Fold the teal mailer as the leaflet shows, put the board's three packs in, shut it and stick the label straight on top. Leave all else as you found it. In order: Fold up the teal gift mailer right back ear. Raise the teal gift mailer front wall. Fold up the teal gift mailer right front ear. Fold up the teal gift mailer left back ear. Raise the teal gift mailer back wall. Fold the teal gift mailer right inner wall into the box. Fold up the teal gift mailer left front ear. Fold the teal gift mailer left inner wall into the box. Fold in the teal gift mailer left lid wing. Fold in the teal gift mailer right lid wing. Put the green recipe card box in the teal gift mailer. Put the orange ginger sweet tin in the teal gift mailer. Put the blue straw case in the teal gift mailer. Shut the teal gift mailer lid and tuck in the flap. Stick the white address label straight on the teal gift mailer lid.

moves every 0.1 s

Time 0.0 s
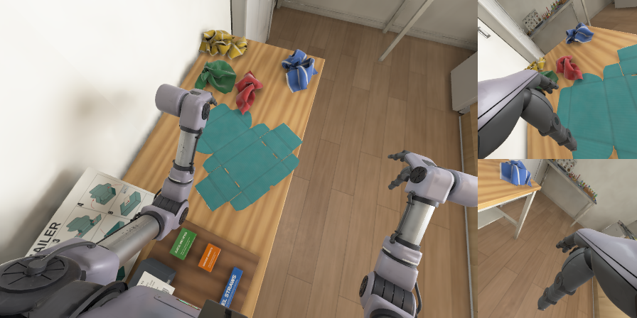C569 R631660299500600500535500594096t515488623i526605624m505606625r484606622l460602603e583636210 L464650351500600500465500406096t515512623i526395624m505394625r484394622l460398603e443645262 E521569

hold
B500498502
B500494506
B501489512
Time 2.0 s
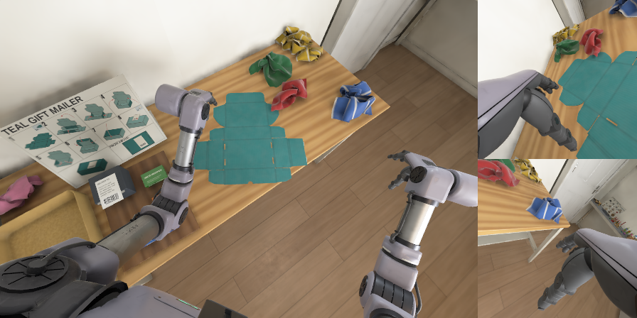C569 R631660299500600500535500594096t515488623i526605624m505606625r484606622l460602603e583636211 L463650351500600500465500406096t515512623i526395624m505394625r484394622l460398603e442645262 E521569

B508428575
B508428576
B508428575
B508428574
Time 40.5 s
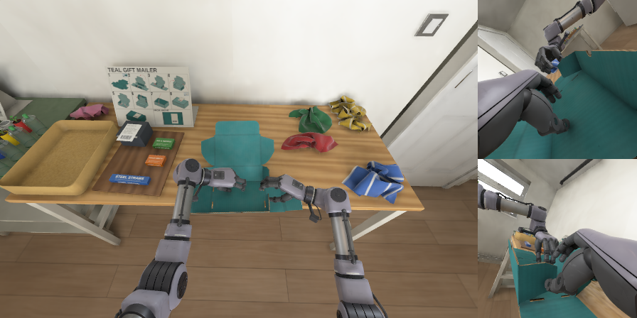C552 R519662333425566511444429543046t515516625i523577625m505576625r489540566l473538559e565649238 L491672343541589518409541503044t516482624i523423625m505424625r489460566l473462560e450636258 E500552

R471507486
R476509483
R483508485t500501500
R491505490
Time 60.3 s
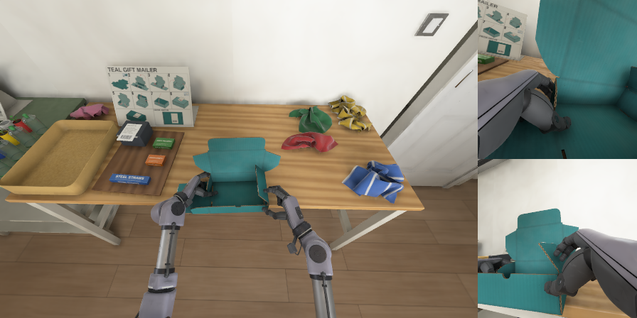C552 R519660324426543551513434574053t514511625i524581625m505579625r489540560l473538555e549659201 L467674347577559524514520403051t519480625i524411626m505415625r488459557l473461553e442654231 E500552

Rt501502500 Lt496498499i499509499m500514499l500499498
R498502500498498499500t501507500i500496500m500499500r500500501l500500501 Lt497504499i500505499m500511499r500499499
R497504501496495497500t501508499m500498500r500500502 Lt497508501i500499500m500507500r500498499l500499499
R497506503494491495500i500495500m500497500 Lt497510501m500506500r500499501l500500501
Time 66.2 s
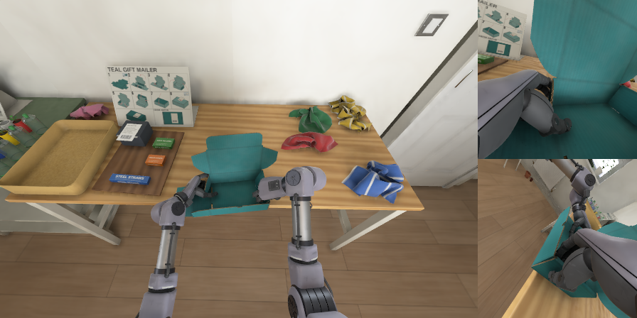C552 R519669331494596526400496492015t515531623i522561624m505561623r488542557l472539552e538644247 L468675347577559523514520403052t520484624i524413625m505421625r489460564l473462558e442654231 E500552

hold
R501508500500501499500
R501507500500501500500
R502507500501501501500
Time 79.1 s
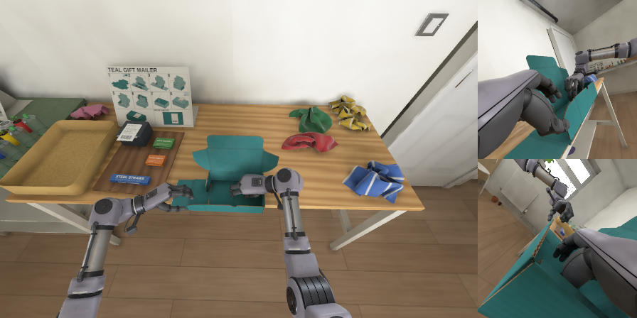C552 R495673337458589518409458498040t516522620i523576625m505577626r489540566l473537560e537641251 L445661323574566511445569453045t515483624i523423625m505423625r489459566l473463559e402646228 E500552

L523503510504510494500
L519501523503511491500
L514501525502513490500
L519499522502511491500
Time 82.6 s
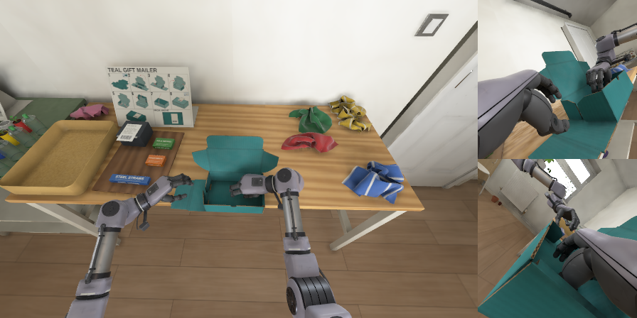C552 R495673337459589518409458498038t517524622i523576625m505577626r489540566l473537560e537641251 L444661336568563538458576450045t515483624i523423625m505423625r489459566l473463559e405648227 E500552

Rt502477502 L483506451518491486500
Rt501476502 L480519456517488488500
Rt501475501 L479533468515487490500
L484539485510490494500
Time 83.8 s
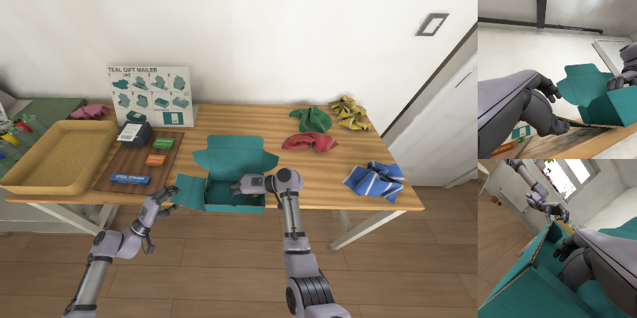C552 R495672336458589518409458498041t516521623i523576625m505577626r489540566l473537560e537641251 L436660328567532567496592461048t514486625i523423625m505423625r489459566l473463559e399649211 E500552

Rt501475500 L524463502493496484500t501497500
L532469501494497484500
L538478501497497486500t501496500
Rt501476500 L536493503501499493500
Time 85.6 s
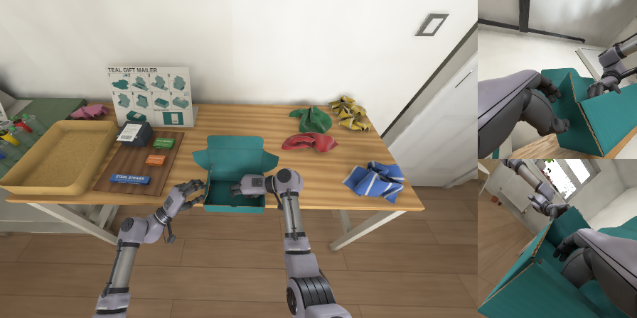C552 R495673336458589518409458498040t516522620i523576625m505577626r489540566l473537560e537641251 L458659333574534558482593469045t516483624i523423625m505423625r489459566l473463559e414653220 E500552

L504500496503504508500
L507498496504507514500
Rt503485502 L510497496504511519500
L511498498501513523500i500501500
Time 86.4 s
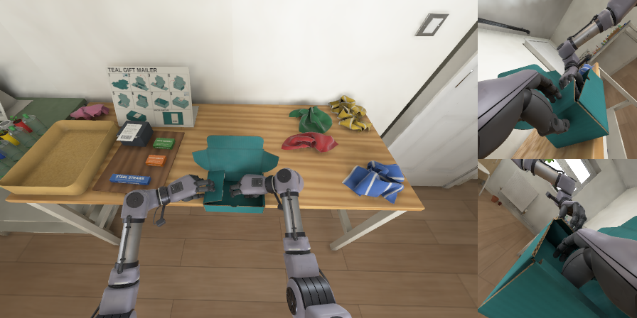C552 R495673336459589518409458498040t516522619i523576625m505577626r489540566l473537560e537641251 L463660333560571537429568483044t515483624i523425625m505423625r489459566l473463559e421650234 E500552

L508505503494514524500
L508506503494513525500i500499500
L507507502494513526500
L506507501495512522500
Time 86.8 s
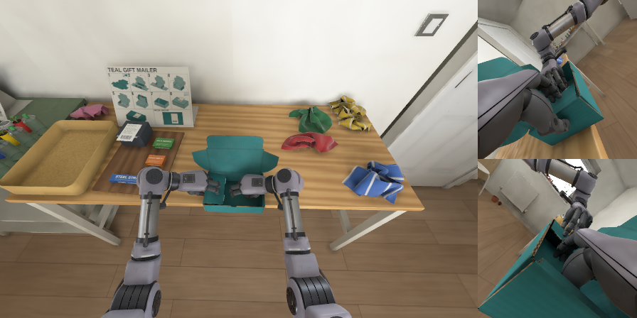C552 R495673337459589518409458498039t516523620i523576625m505577626r489540566l473537560e537641251 L466663335533593519406534497045t515483624i523422626m505423625r489459566l473463559e433644248 E500552

L505506501496509518500
Rt503485502 L503505500497506512500
hold
Li500501500
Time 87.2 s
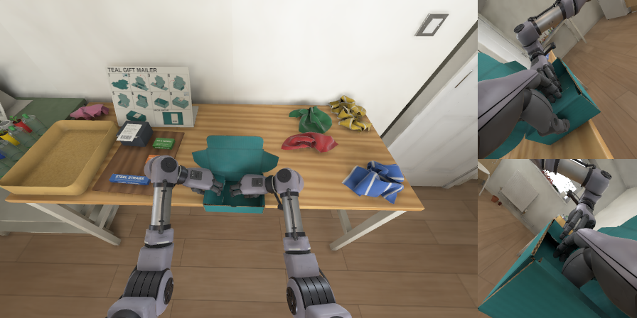C552 R495673337459589518409458498039t516523620i523576625m505577626r489540566l473537560e537641251 L466664335521597514402521504046t515483624i523422626m505423625r489459566l473463559e440639255 E500552

hold
Rt503486503 L501502498
Lt500497500i500501500m500503500
L500504498501500501500t500495500m500505500
L499505497502499503500t499499500
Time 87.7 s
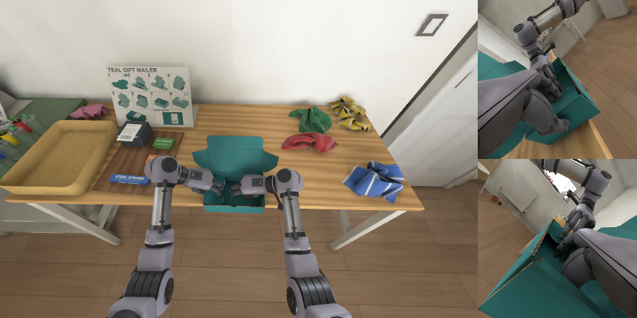C552 R495673337459589518409458498038t516523620i523576625m505577626r489540566l473537560e537641251 L466665335520597514402520504043t515482624i523423626m505424625r489459566l473463559e441639255 E500552

L499507496503499504500t500493499i500504499m500503499r500500499
Rt503485503 L500508496504500505500r500500498l500499499
L499508496504500505500t501493499i500504500m500504499r500500497
Rt503484503 L499508496503499505500i500504500l500500498
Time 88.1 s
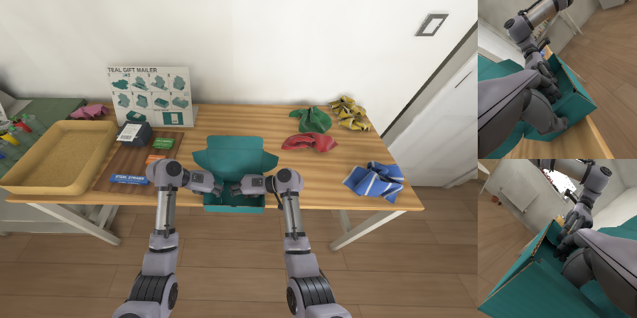C552 R495673337459589518409458498038t516524621i523576625m505577626r489540566l473537560e537641251 L466667335513597520401513504038t515478624i523425625m505426625r489459565l473462558e444641252 E500552

Rt503482503 L499509495503500505500l500500499
Rt502481503 L500509495503500504500t500496500i500504500m500503500
Rt502480503 L500509495503500504500t500496500
L499507496503500504500t500496500i500503500m500502500
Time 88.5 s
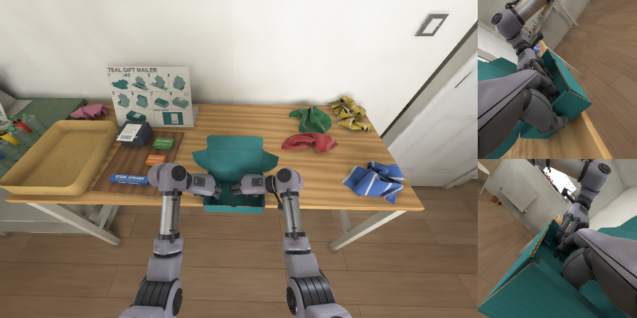C552 R495673337459589518409458498038t517524622i523576625m505577626r489540566l473537560e537641251 L465669334507597524400506504031t515475624i523428625m505430625r489460563l473462557e447643250 E500552

Rt502479503 L499505497t501494499i500504499m500503499r500500499
Rt502478503 L499504498t501493498i500505499m500504499l500500499
Rt501477502 L498503498t501492498i500505499
Rt501476502 Lt501492499i500505500m500503500r500500499
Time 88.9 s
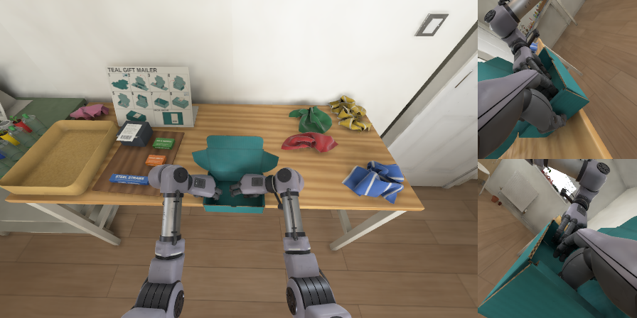C552 R495673337459589518409458498038t517523623i523576625m505577626r489540566l473537560e537641251 L464670334505597526400504504025t515472623i522431625m505432624r489460563l473462557e447643249 E500552

Rt501475501 L499502498t501492498i500505499m500504499
Rt501474501 L499501498t501491498i500506499m500505499l500500499
Rt500474501 L499501498t501490498i500507499m500506499r500500499
Rt500473501 Lt502490498i500507499
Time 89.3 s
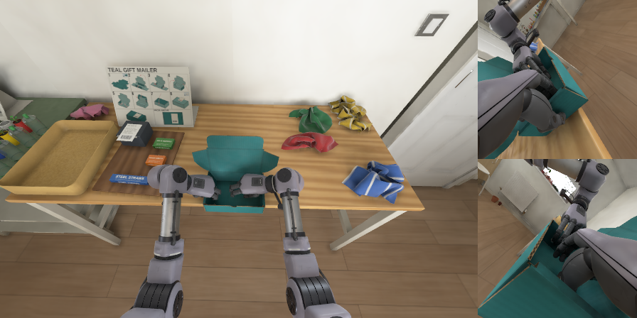C552 R495672336459589518409458498039t517523623i523576625m505577626r489540566l473537560e537641251 L464670334505597526400504504020t514469623i522433625m505434624r489460562l473462556e447643249 E500552

Rt500472501 L499500498t502489497i499508498m500507498l500499499
Rt500472500 L499500498502499497500t502486496i499509498m500508497r500499499
Rt499471500 L498500497505499493500t502485496i499510498m500509497
Rt499470499 L498500497506499490500t502484495
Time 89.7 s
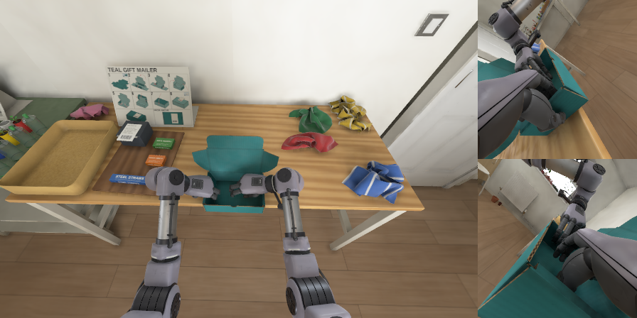C552 R495672336459589518409458498040t516522624i523576625m505577626r489540566l473537560e537641251 L463670334509595529400509503018t514468623i522435625m505436624r488459560l473461555e444645247 E500552

Rt499470499 L498500497507499488500t503483495i499511497m500509497r500500499
Rt499469499 L498499497507499488500t503481494i499512496m500511495l500500499
Rt499470499 L498499497507499488500t503480493i499512496m500512495
Rt499470498 L498499497506499490500t504479493i499513496m500513495
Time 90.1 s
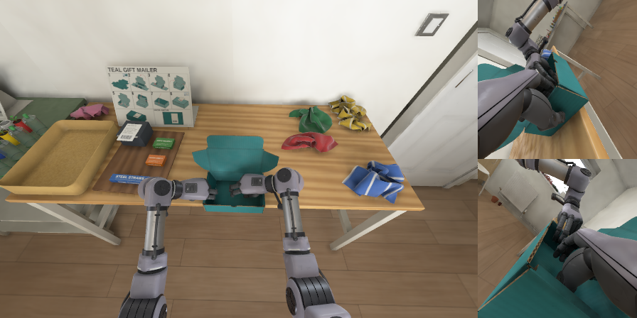C552 R495672336459589518409458498041t516521624i523576625m505577626r489540566l473537560e537641251 L463670334524589539403525504016t514467623i522436625m505436625r488459560l473461554e436649241 E500552

L499499498504498492500
Rt500471498 L499498498502499495500t504477492i499514496m500514494r500500499
Rt500473499 L500498498501500497500t504476491m500515493l500500499
Rt501475500 Lt505475490i499516495m500517492r500499499
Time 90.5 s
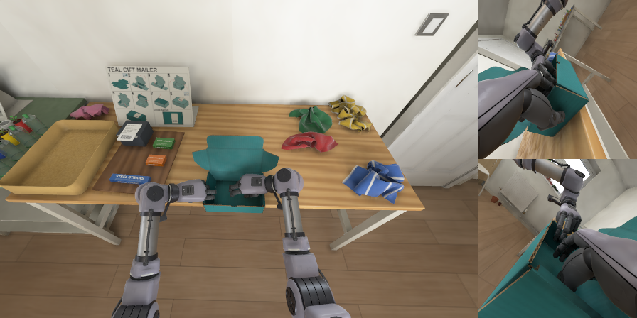C552 R495672336458589518409458498042t515520622i523576625m505577626r489540566l473537560e536641251 L463670333531585542405532503015t514466623i522436625m505436626r488459559l473461554e433650238 E500552

Rt501477500 Lt505473489i499516494
Rt501479500 Lt505472488i499516494m500518491l500499499
Rt502481500
Rt502483501 Lt506470487i499517494r500500499
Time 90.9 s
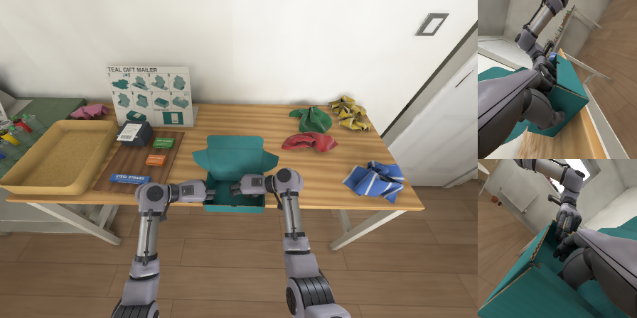C552 R495673336459589518409458498041t515521621i523576625m505577626r489540566l473537560e537641251 L463669333531585542405532504014t514466624i522438625m505437625r488458558l472461553e432650238 E500552

Rt502484501 L501497499t506469486m500517491
L501497500
Lt506468484r500500499
Lt505466484i499511496m500516492l500500499
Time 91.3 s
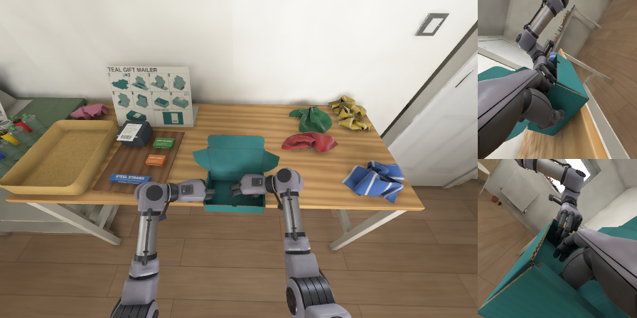C552 R495673336459589518409458498040t515521620i523576625m505577626r489540566l473537560e537641251 L463669334531585542405532504005t515464623i521445623m505443623r488458557l472460552e432650239 E500552

Rt503483502
Lt506466482i499512495m500517491
L502499499500500500500t506465481i499513494r500499499
Rt503484502 L503499499496500503500
L504499500491501507500
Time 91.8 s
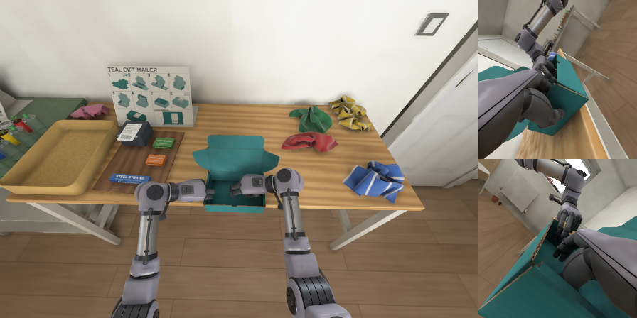C552 R495673336459589518409458498040t515521620i523576625m505577626r489540566l473537560e537641251 L462669334529587541405530503004t514463623i521445624m505443624r488457556l472460551e433649240 E500552

L505499502485503511500
Rt504484502 L505501504480503515500
Rt504485502 L505502504479503517500
L505503503479503517500
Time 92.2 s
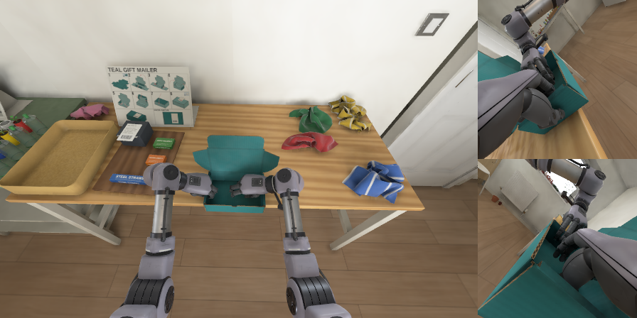C552 R495673336459589518409458498041t515521620i523576625m505577626r489540566l473537560e537641251 L463670334511598516401511502003t514463623i521445624m505445622r488457556l472460551e442641253 E500552

L504506501482503512500
L503509500485501507500t506464480m500514493
Rt504486503 L502512499488500504500t506463480i499512495m500512494
L502514499490499502500i499514494
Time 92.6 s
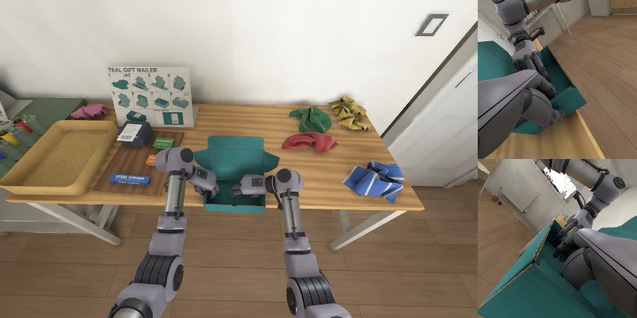C552 R495673337459589518409458498041t516521620i523576625m505577626r489540566l473537560e537641251 L463670335499600498400499504003t514464624i521446623m505446621r488457554l472460551e447632262 E500552

L501511498
Rt504487502 L501507497496499500500
L501504497
L501501497497499499500
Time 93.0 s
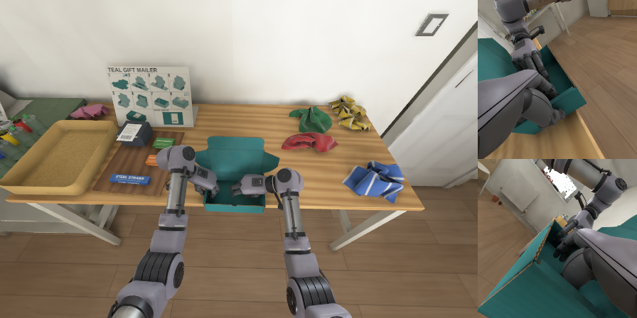C552 R495673337459589518409459498040t516522620i523576625m505577626r489540566l473537560e537641251 L463670335497600495400497504003t515464624i521446624m505446621r488457554l472460551e448631263 E500552

Rt504487503 L501500497498499499500
hold
hold
hold
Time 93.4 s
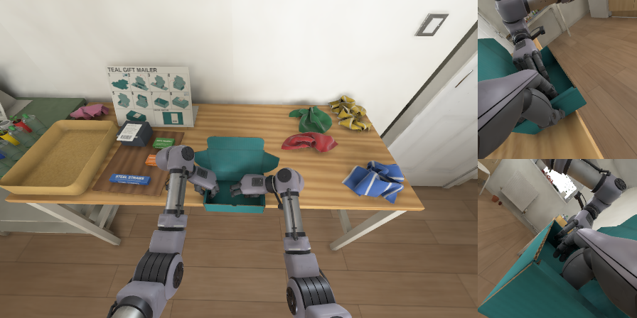C552 R496673337459589518409459498039t516523621i523576625m505577626r489540566l473537560e537641251 L463670335498600495400498504003t514464624i521446624m505446622r488457555l472460551e447631263 E500552

R499506496498501501500t504486503
R498502497498503501500t504485503 L502501499499500500500
R497497499499503501500
R497494501499503501500t504487502 L502500501500500500500
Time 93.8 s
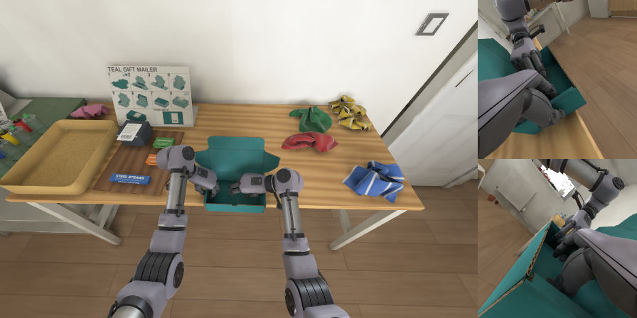C552 R494671337459589518409458501047t518515624i523576625m505577626r489540566l473537560e536641251 L464669335498600495400498504003t514464623i521445624m505446622r488457555l472460551e448631263 E500552

R498494504 L501500503500499500500
R500496506t501495501 L501501504499498500500
Rt499499500 L500501503
Rt497505500
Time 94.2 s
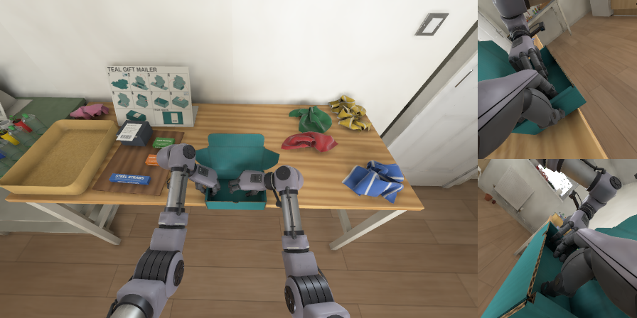C552 R494670339459589518409458503054t519508625i523576625m505577626r489540566l473537560e536640252 L464669336498600496400498503003t514463623i521445624m505445622r488457555l472460551e448630264 E500552

Rt496508500 Lt505467483i499514493m500512494l500499499
Rt497507500 Lt506466482m500513494
Rt498505500 Lt506464480i499515492m500514493
hold
R499500501
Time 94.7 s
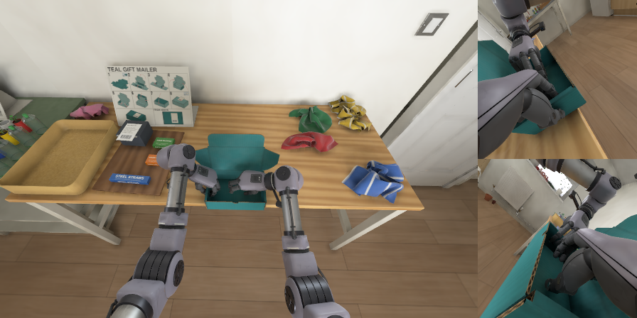C552 R494670338459589518409458503046t515516625i523576625m505577626r489540566l473537560e536640252 L464669336498600496400498503003t514463623i521445624m505445622r488457555l472459550e448630264 E500552

R499500502
hold
hold
hold
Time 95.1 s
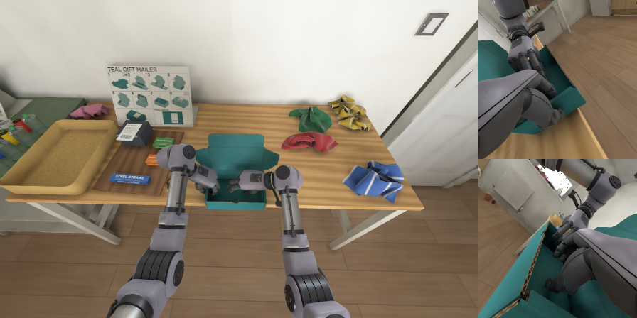C552 R494670339459589518409458503045t515517625i523576625m505577626r489540566l473537560e536640253 L464669336498600496400498503003t514463623i521445624m505445622r488456555l472459550e448630264 E500552

B502504500
B506515500
B512530500
B517542500
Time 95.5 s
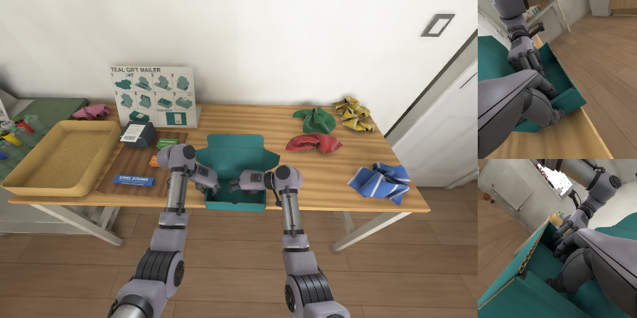C552 R494670339459589518409458503045t515517625i523576625m505577626r489540566l473537560e535640253 L465669336498600496400498503003t514463623i521445623m505445622r488456555l472459550e447630264 E500552

B519548500
B518546500
B514538500
B509523500
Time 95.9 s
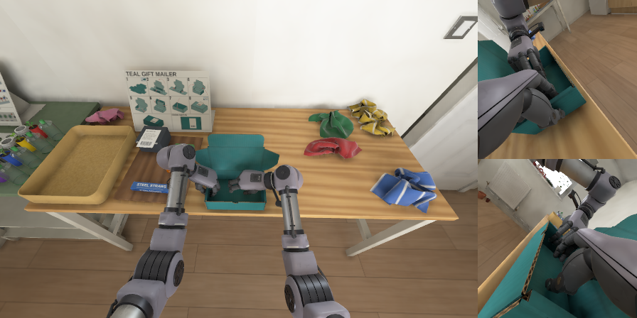C552 R493670339459589519410457503045t515517625i523576625m505577626r489540566l473537560e537640252 L464669336498600496400498503003t514463623i521445623m505445622r488456555l472459550e449630263 E500552

Lt506465481i499514493
Lt506467483i499513494
Lt506465481i499515493m500515492
Lt505469484i499513494m500512494
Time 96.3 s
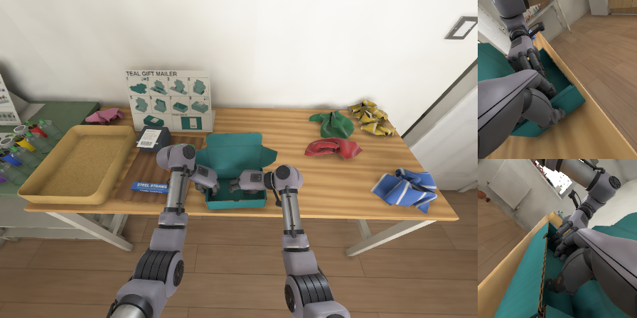C552 R494670339459589518409458503045t515517625i523576625m505577626r489540566l473537560e536640253 L464670336498600495400498503003t515463623i521444624m505446622r488457555l472459550e447630264 E500552

Lt504475489i499510496m500509496
hold
hold
R500502501500499500500 L500500500500500500500t502483494i499507498m500506498
R501505502500498500500 Lt500496499i500502500m500502500
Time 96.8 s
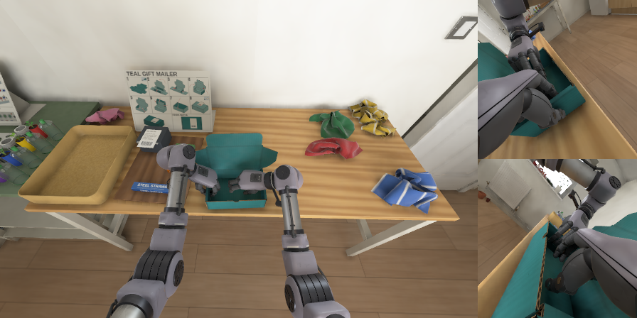C552 R494670339459589518409458503045t515517625i523576625m505577626r489540566l473537560e536640253 L464669336498600495400498503004t515464624i521444624m505446622r488457556l472459550e448630264 E500552

R501508503500497500500 L501501500499498500500t500501500i500500499m500500499
R501510503500497500500 L502502501498496500500i500499500m500499500
R501511503500497500500 L502502501499496499500
R501512501500498500500t499497500 L502501501500497499500t500499499i500498500m500498500
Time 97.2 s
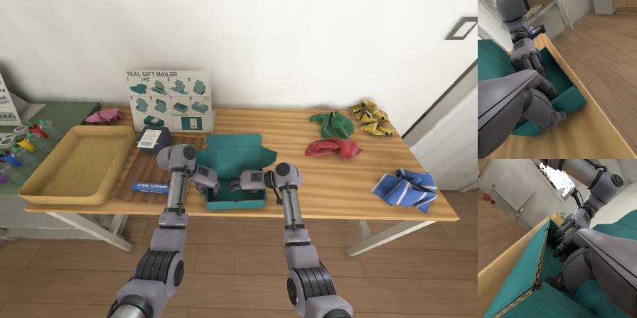C552 R495672341458589517409458499041t516521624i523576625m505577626r489540566l473537560e537637256 L464670336498600494400498499008t515468624i521443624m505445622r488457556l472459550e448631263 E500552

R499511499t499493501 L502500500501498499500t500501499i500496500m500496500
R499510498t499490502 L502499499503499499500t500506499i501491500m500491501r500502504l500502503
R499509498499499501500t499487502 L501496499504500499500t499510499i501487501m500486502r500501506l500501504
R499509497t500485502 L501492499504500499500t499513500i501486501m500485503r500501505l500501504
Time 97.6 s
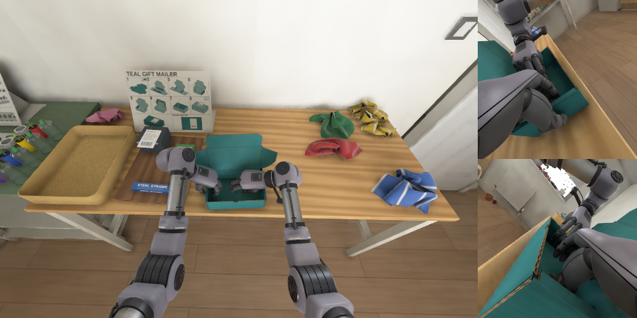C552 R495673341458589517409458497036t515526623i523576625m505577626r489540566l473537560e538637257 L465669336500600498400500497024t515474624i522435624m505436623r488458559l472461553e448632262 E500552

Rt500483502 L502488501503499499500t500511500i501487501m500486502r500501505l500501505
Rt500481502 L502484502500498496500t500506501i501493501m500492501r500501504l500501504
Rt500479502 L498473503496493489500t500501500m500497500r500501504l500501504
Rt501478502 L491464504492487482500t500499501
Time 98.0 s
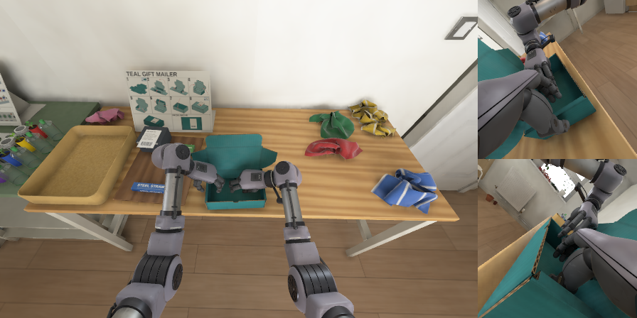C552 R495673341458589516409458497037t515525623i523576625m505577626r489540566l473537560e538637257 L466661338508600498401508491046t515484624i523423626m505423625r489459565l473462558e445632262 E500552

Rt501476502 L485460504491483477500
Rt501475502 L481458504491480473500
Rt500474501 L478456506491477472500
Rt500474501 L477454511490473471500
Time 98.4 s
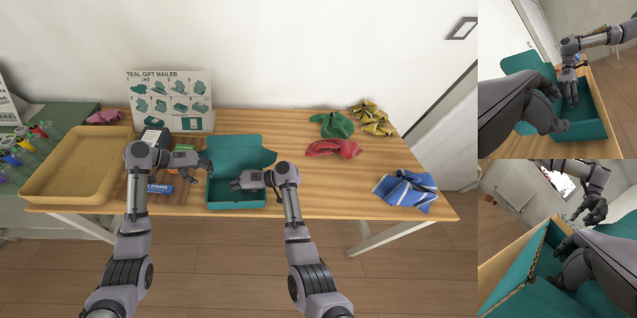C552 R494672341458589517409458497039t515523624i523576625m505577626r489540566l473537560e537637257 L460642340545589494417539461045t515483625i523423626m505423625r489460566l473462559e426633260 E500552

Rt500473500 L482459524491473469500
Rt500472500 L489467536493474469500
Rt500471500 L494477536496479475500
Rt500471499 L497485528497484482500
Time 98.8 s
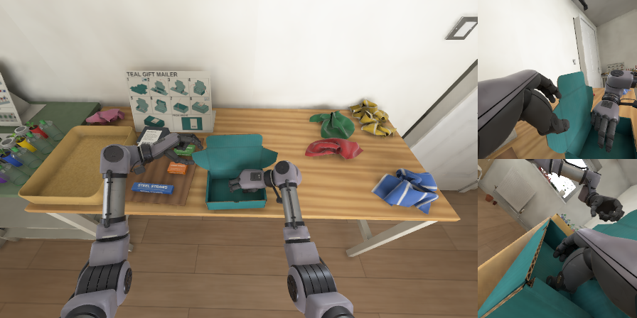C552 R494672341458589517409458497040t515522624i523576625m505577626r489540566l473537560e537636257 L455627352575566506453559434045t515483625i523423626m505423625r489460566l473462559e416633258 E500552

Rt500470499 L499493515498491490500
Rt500470498 L501499504500496496500
Rt500469498 L501501500
L501501499500500500500
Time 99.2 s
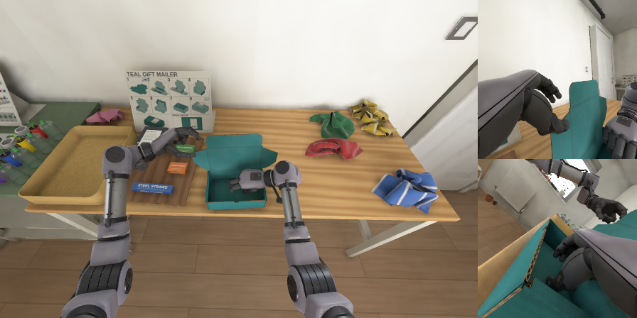C552 R494672341458589517409458497041t516521624i523576625m505577626r489540566l473537560e537636257 L455623358582556514469563429045t515483625i523423626m505423625r489460566l473462559e417633257 E500552

hold
hold
Rt500472498
Rt500473498
Rt501475499 L501502498
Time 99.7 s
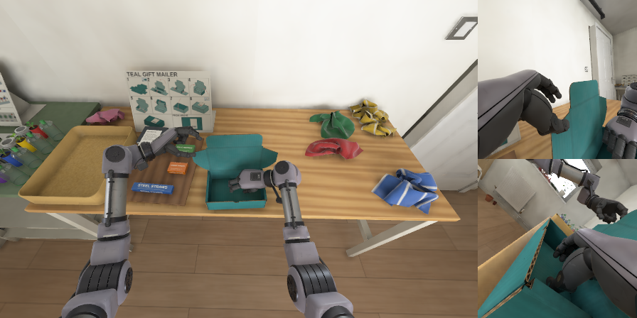C552 R494672341458589517409458497042t515520623i523576625m505577626r489540566l473537560e537636257 L455623358581556514468563429045t515483625i523423626m505423625r489460566l473462559e417633258 E500552

Rt501477500 L501503498
Rt501479500 L501503498
Rt502481500
Rt502482500
